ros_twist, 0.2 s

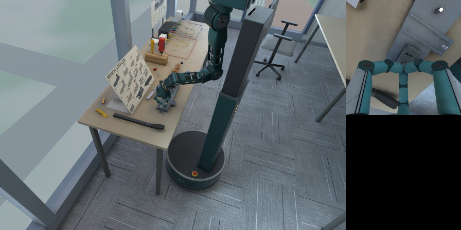R 265 175 47, 0 0 -100, -97 -22 0, 3, tips 0 -10 136, 9 5 136, -9 5 136. Base. Camera -261 1054 1024, 31 -62 -72, -86 -51 7

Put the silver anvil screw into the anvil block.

twist: {linear: {x: 0.000, y: 0.004, z: -0.023}, angular: {x: 0.00, y: 0.00, z: 0.00}}
gripper: {position: 0.000}
thumb: {thumb_x: 0.000, thumb_y: 0.000, thumb_z: 0.000}
index: {index_x: 0.000, index_y: 0.000, index_z: 0.000}
middle: {middle_x: 0.000, middle_y: 0.000, middle_z: 0.000}
cmd_vel: {linear: {x: 0.000, y: 0.000}, angular: {z: 0.00}}
